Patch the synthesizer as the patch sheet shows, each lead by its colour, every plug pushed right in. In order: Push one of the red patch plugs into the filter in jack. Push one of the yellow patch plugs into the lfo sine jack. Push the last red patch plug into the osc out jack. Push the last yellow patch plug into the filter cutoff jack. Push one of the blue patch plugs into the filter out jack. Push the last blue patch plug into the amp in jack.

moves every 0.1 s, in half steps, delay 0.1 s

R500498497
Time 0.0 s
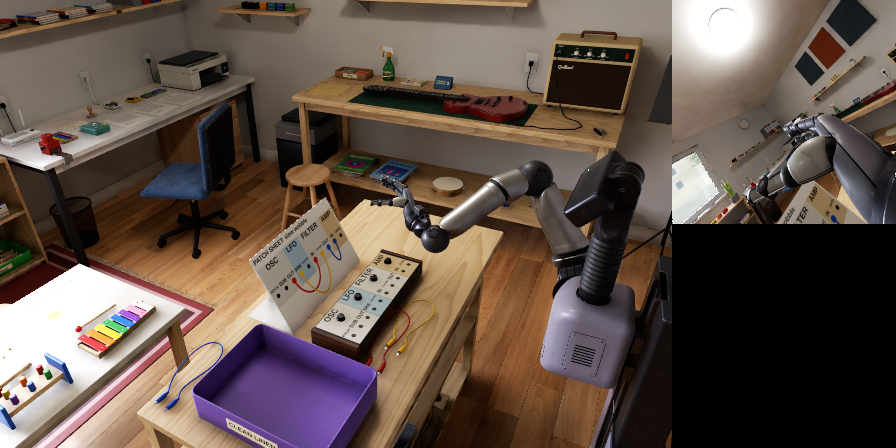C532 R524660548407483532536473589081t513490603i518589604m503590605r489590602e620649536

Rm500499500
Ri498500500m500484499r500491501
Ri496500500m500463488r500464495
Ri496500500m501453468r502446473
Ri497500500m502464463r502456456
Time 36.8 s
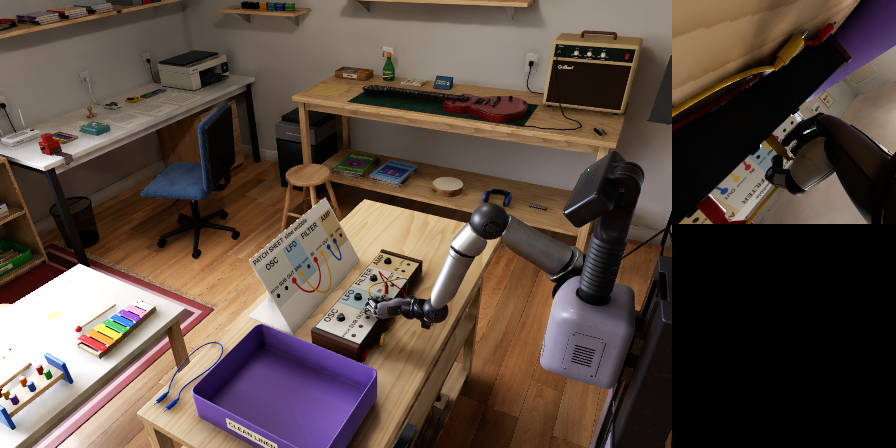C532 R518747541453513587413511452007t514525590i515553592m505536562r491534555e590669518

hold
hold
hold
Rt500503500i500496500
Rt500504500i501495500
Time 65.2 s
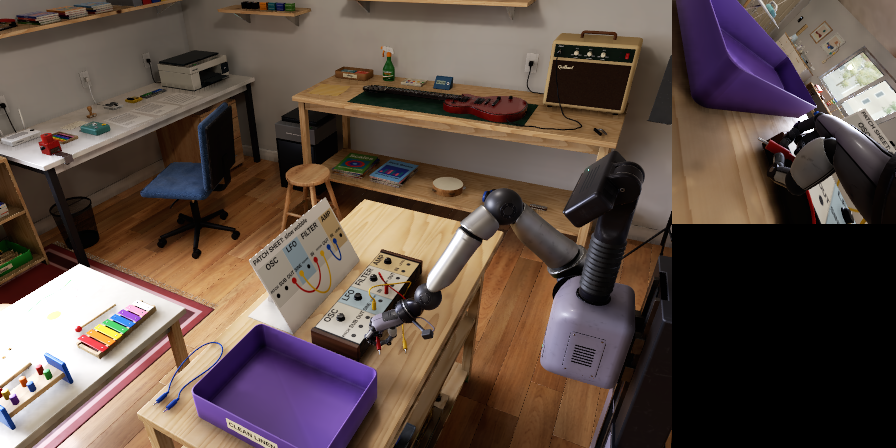C532 R518752501475597504403476494002t515528590i516546591m505538552r492536547e597659519

R494470537542494519500
R495470539542492516500
R497472540542492513500
R496472541543492511500e505490473
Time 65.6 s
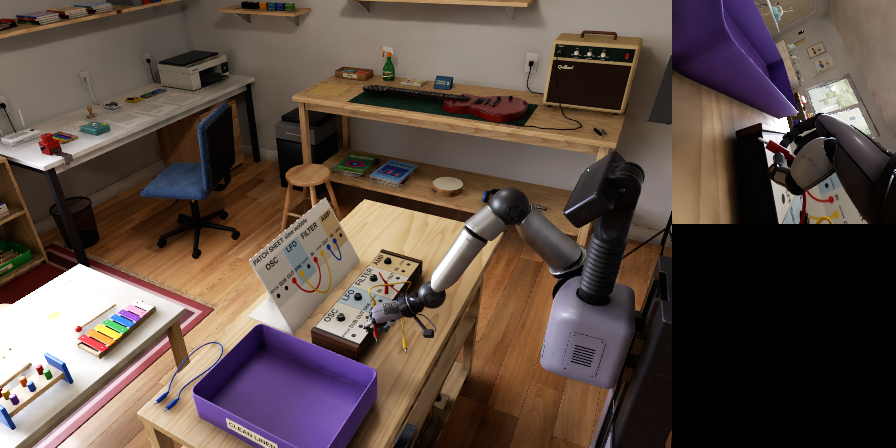C532 R516746509465589527407468482002t515528590i516546591m505538552r492536547e599656513

R496472541543494511500e505492483
R495472539545494510500e502496491
R495474539545494510500e502498501
R493474539544494507500e499502507
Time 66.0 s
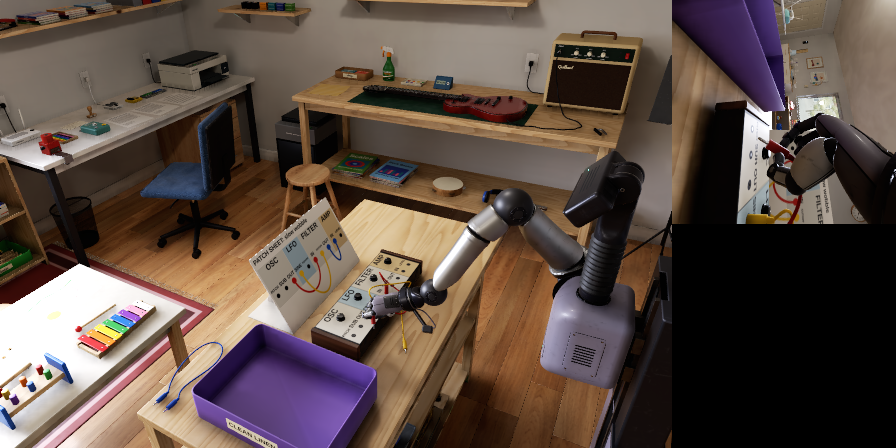C532 R515741517457576548410469470002t515528590i516546591m505538552r492536547e600655510

R490474539546496506500e497502503
R490474536546496506500e496504502
R491474532546498506500e496506507
R492476530546498506500e494508513
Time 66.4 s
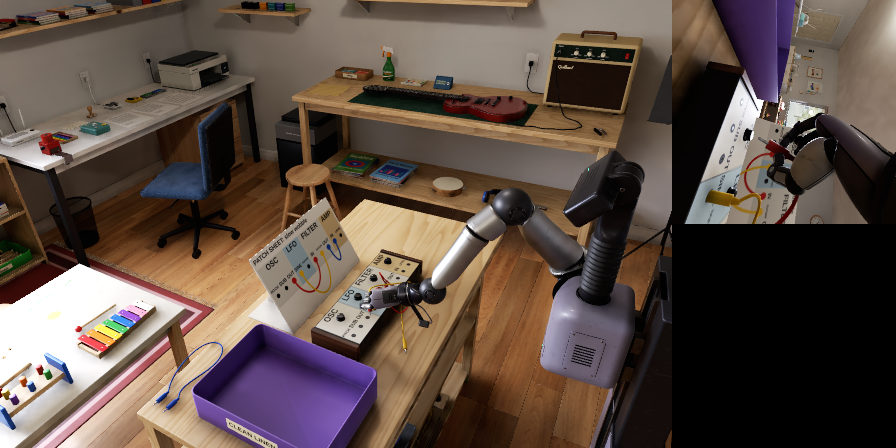C532 R513736525453558566412476459002t515528590i516546591m505538552r492536547e600655511

R493478529546498506500e492510512
R493490526540498506500e486514504
R494510519531500504500e479524506
R496526510520500502500e475530513
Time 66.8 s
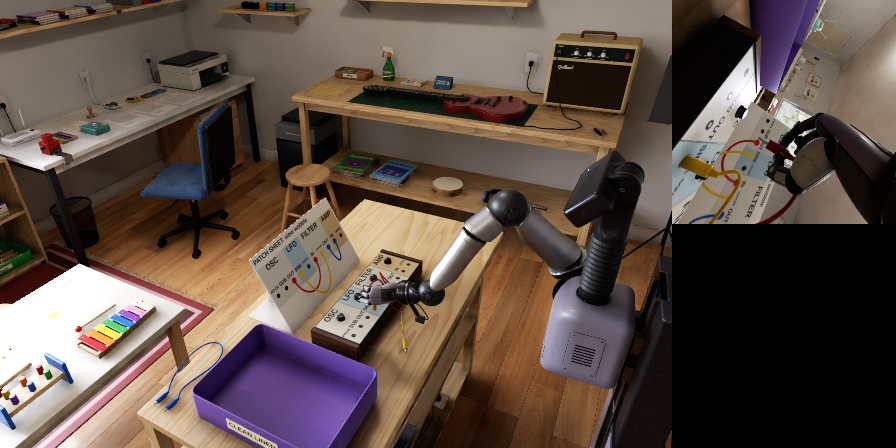C532 R512732531451537579413485453002t515528590i516546591m505538552r492536547e598657513

R499532504e479530521
R502526501504500501500e486522519
Rt503512494e492512512
hold
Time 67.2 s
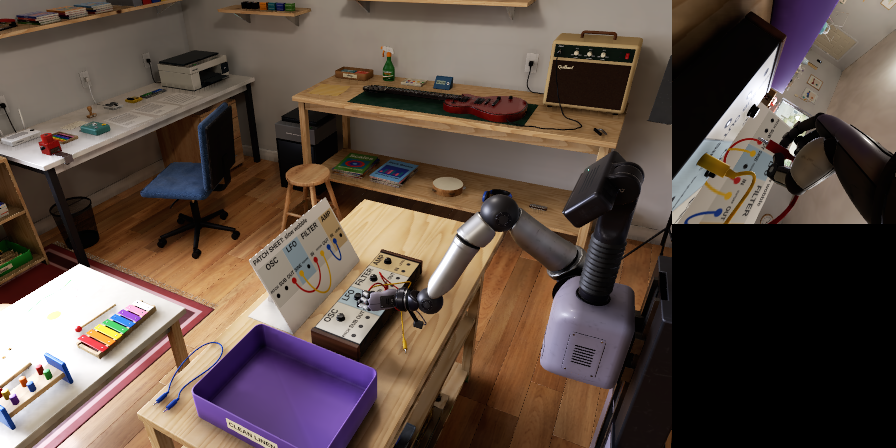C532 R512737532451532581413487452002t515528590i516546591m505538552r492536547e594662515

hold
hold
hold
R501508498
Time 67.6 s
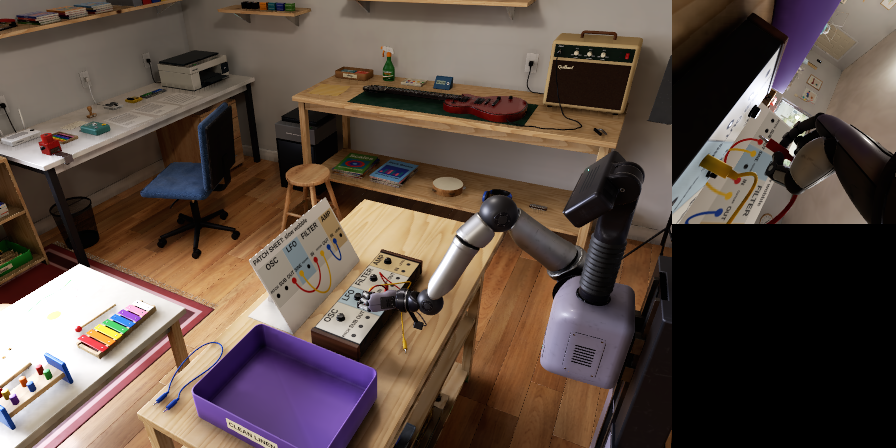C532 R512737532451532581413487452002t516528590i516547591m505538552r492536547e594662516

R503516500503500500500
R504526501
R504532501506500500500
R504530501
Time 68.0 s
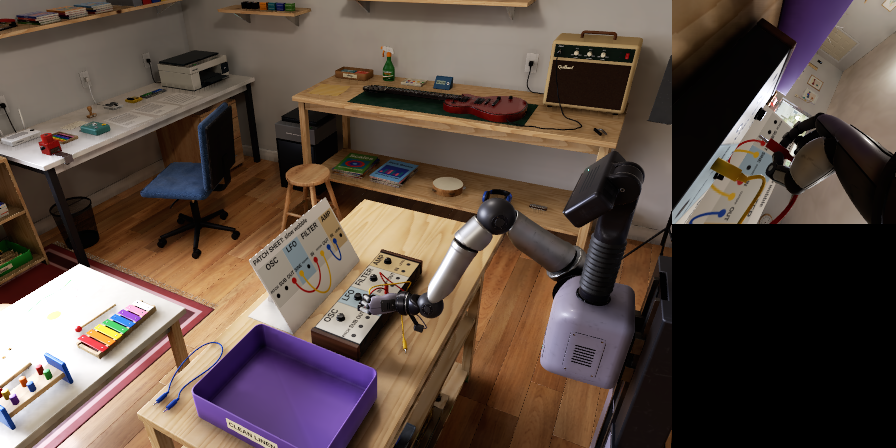C532 R512741532451531581413488452002t516528590i516547591m505538552r492536547e593664516

R503528500e485524511
R501522498503500500500e490522520
R501518498e493520523
R503514500e495514514
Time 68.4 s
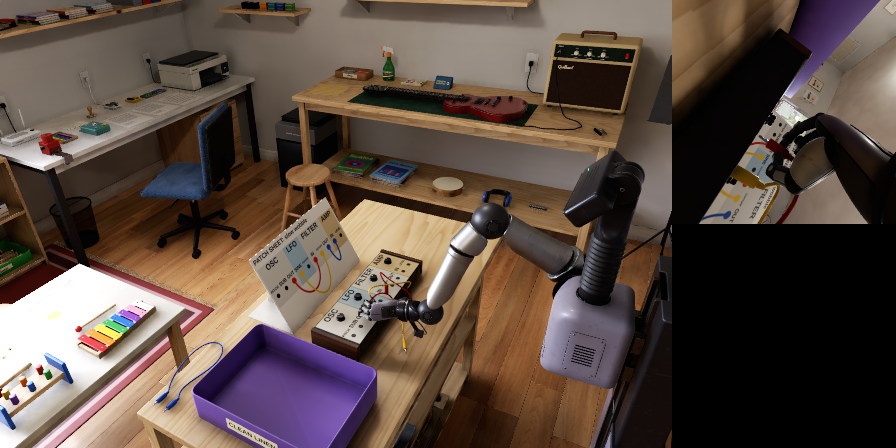C532 R512746532451529582413489452002t516528590i516547591m505538552r492536547e590668517

R501510498e496510507
Rt502511495
Rt502514493i502487491
Rt503516491i503485489
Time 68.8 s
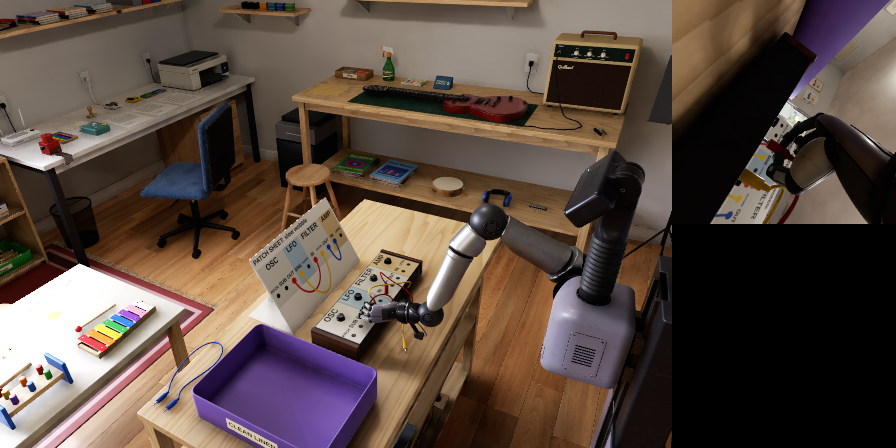C532 R513747532451529582413489452002t516528589i516547591m505538552r492536547e589670519

Rt503519489i503483487
Rt504521488i505481486
R501504498t504524485i505479483
R501510498
R501518498t504524484
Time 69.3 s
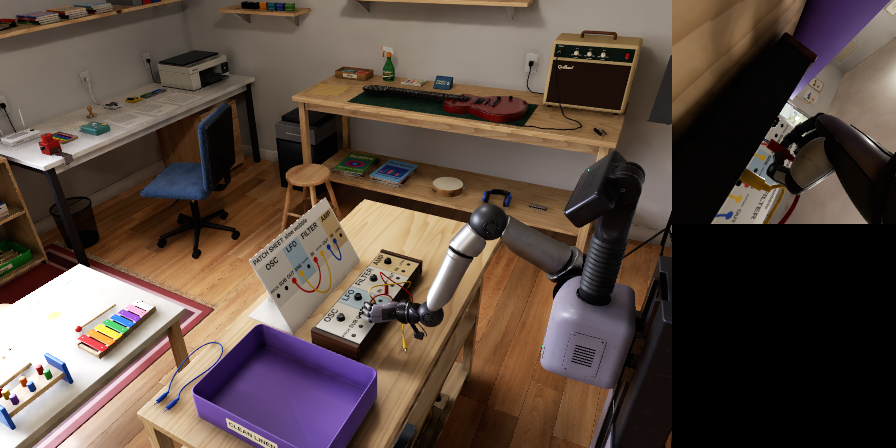C532 R513747532451529582413489452001t515529589i516546591m505538552r492536547e589670519

R502524501
R502524501
R504524501
R504526501
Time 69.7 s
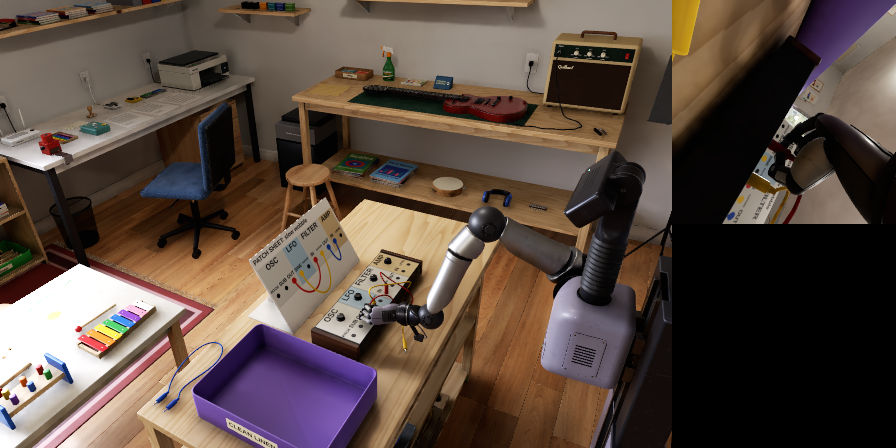C532 R513749532450528582413489452000t514530589i516547591m505538552r492536547e588672519

hold
R503518503t505522484i506478481
R503506500
R500498500
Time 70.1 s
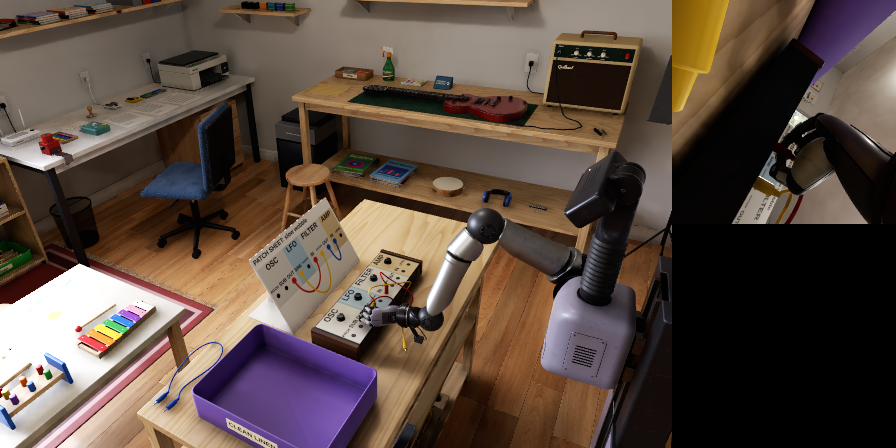C532 R513750532450528582413488452000t513530589i515547591m505538552r492536547e588673519

hold
R500498500
hold
hold
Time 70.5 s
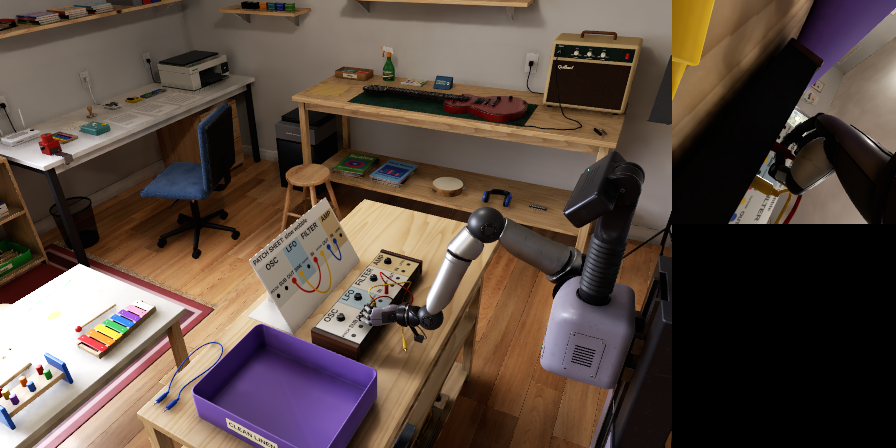C532 R513750532451529582413489452000t514530589i516547591m505538552r492536547e588672519

Rt503518489i504482487
Rt501506497i502493497
Rt500499500i500501500
Rt500498500i499502500
Rt500497500i499502499
Rt500496500i499503499
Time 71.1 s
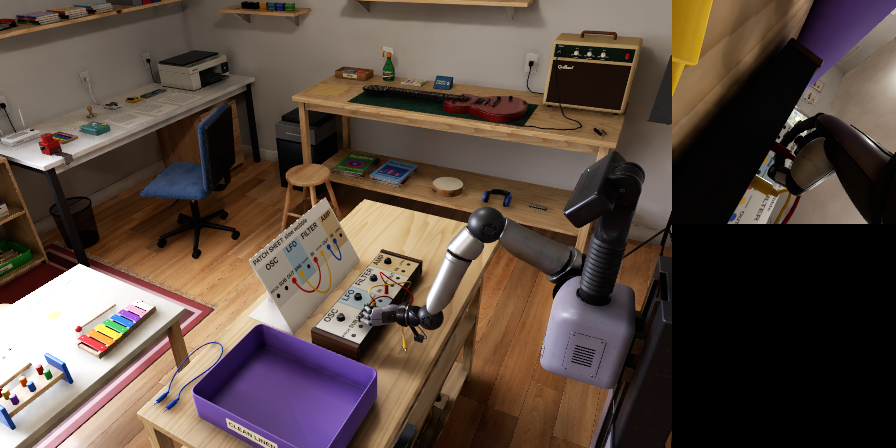C532 R513750532451529582413489452003t514528589i516549592m505538552r492536547e588672519

Rt500492501i499508499m500499504r500499504
Rt500495501i498508500m500499505r500498505
Ri499505501m500500505r500498506
Rm500500505r500499505
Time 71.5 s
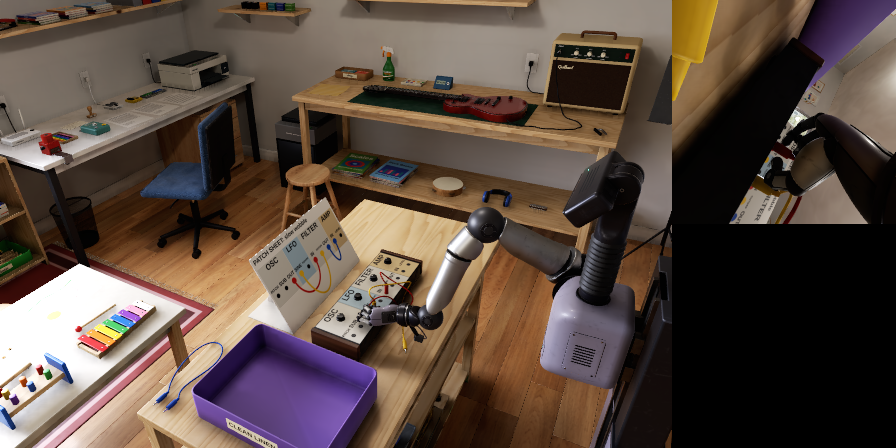C532 R513750532451529582413490452013t514521590i514556591m505537555r492535550e588672519

Rm500500505r500500504
hold
R501498496
R505496491m500500501
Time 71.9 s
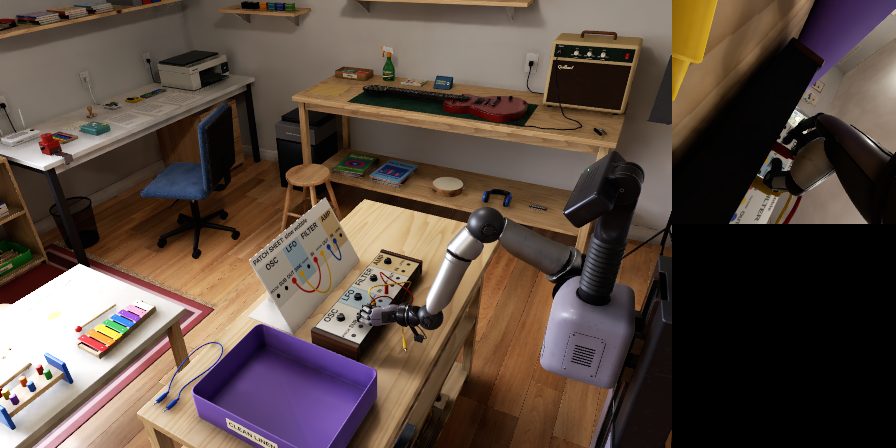C532 R513750532451529582413490452014t514521590i514558592m505537561r492534555e588672519

R510490485
R521478473499500502500
R535468464495500506500
R554472463487498512500
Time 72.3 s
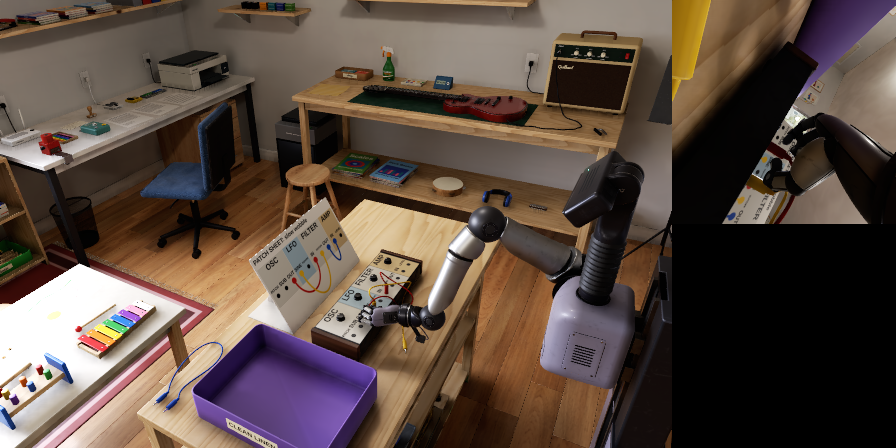C532 R514749530451529582413489452014t514521590i514558592m505537562r492534555e589670518

R570482469478494516500e520478526
R575498481470490519500
R569510491463488518500
R558520501461488514500
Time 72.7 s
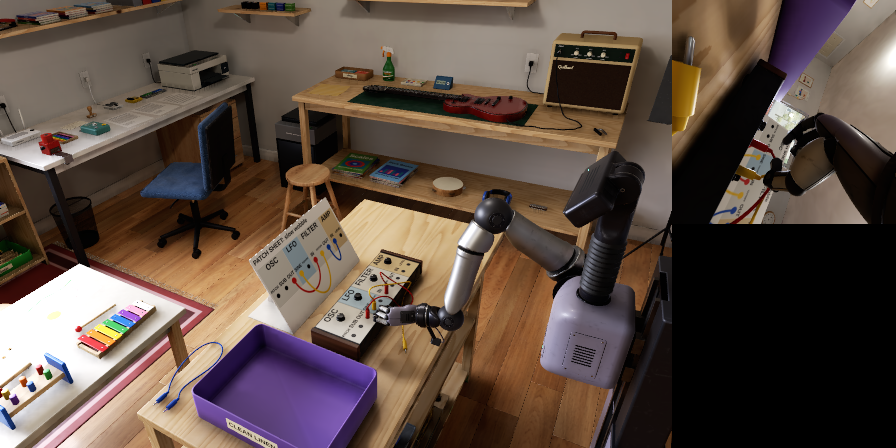C532 R525745524446534577416476451014t514521590i514558592m505537562r492534555e592666521

R547522507460486510500
R536524510459484504500
R529524512459484501500
R525522514459484498500
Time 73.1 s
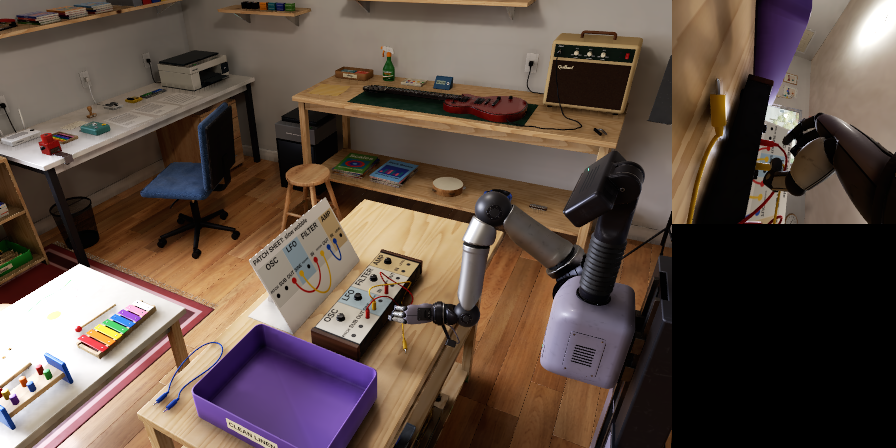C532 R534749524437547561423458452014t514521590i514558592m505537562r492534555e595667531

R522518514459484498500
R522514511459484496500
R520512510459484496500
R522508511460484494500
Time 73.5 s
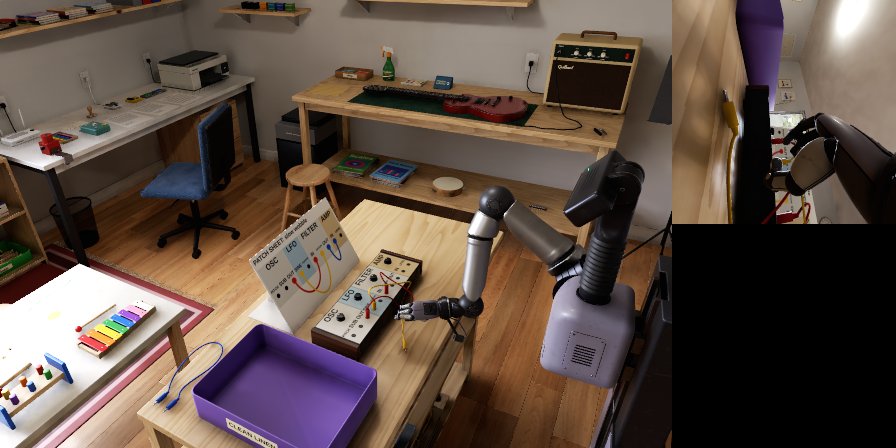C532 R538754526432561541427447457014t514521590i514558592m505537562r492534555e601669542

R525508511458484493500
R526508513457484491500
R529508512458486490500e560512556
R529506512458486487500e561510549
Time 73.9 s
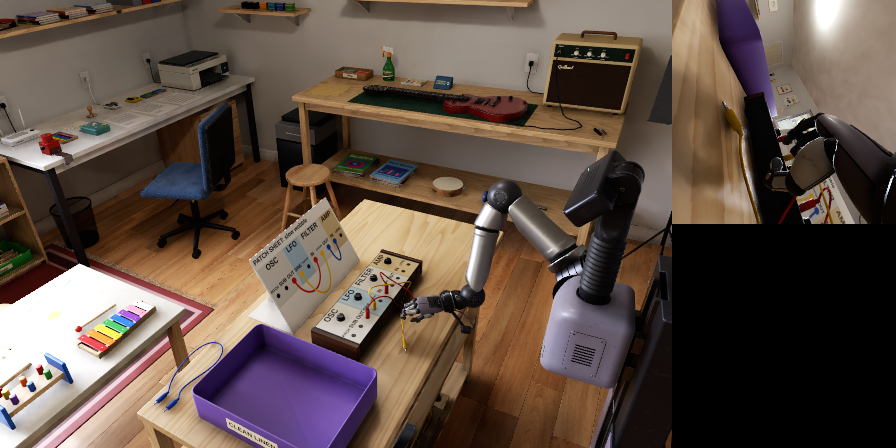C532 R542756528432571516428440465014t514521590i514558592m505537562r492534555e610670552

R528504511461486484500
R520502510462486480500
R515502508465486477500
R503498505466486472500
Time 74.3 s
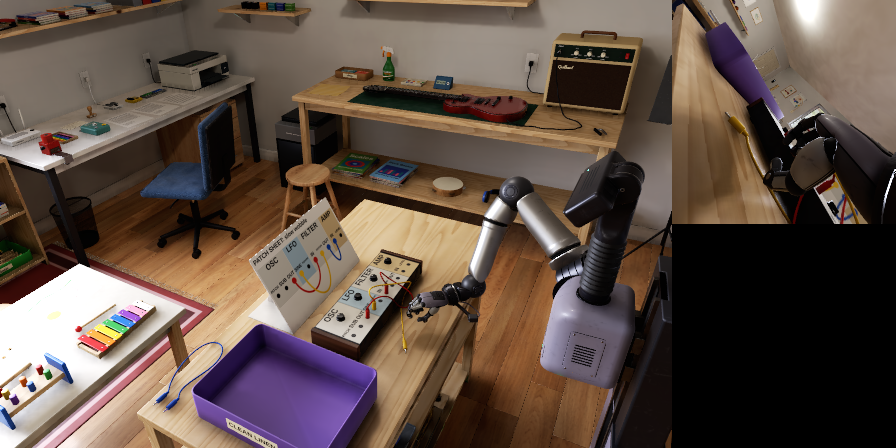C532 R547757529439578491425439474014t514521590i514558592m505537562r492534555e620672559

R495498503468488469500
R484496500472490465500
R477496496478492462500
R473498492485496457500
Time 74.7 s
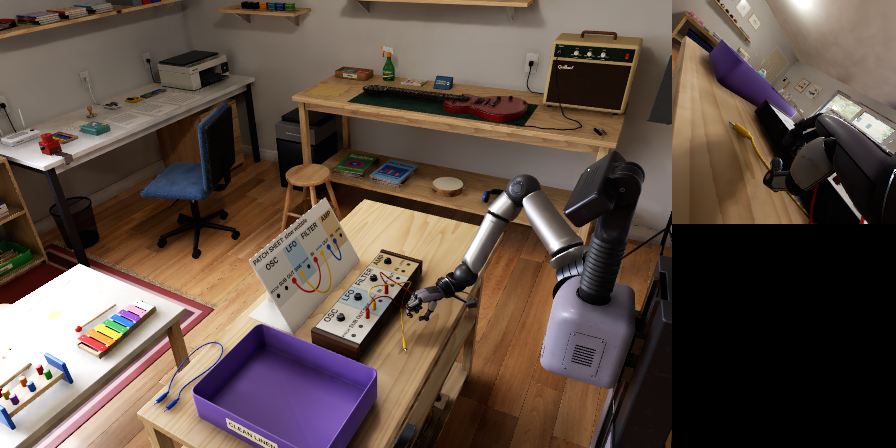C532 R547757530455584470417448480014t514521590i514558592m505537562r492534555e624671561

R471502488489498455500
R472508481493502454500
R474510475496504456500
R475512468500506457500
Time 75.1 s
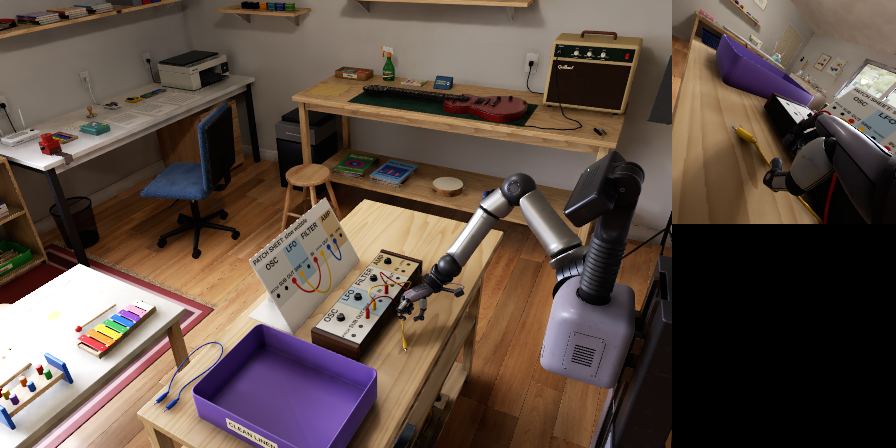C532 R543758528480590462406471481014t514521590i514558592m505537562r492534555e618667555

R477510466503508460500
R480508469507510468500
R484504475506508478500
R492502485504506490500
